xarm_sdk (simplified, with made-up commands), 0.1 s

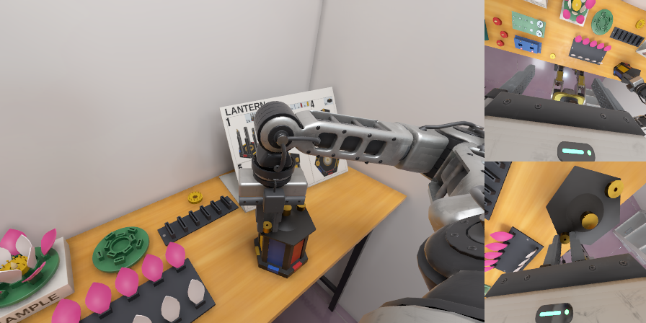R 313 -285 133, 0 0 -100, -61 -79 0, 18. L 400 141 469, 0 0 -100, 0 -100 0, 110. Base. Camera 109 -56 482, 65 -53 -55, -63 -78 0
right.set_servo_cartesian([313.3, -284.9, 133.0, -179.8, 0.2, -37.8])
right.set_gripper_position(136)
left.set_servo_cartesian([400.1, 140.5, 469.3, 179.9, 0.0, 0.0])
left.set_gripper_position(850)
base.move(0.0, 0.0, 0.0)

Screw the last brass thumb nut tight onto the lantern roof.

right.set_servo_cartesian([313.5, -286.2, 132.0, -179.9, 0.2, -64.8])
right.set_gripper_position(0)
left.set_servo_cartesian([400.1, 140.2, 469.4, 179.9, 0.0, 0.0])
base.move(-0.1, 0.0, 0.0)
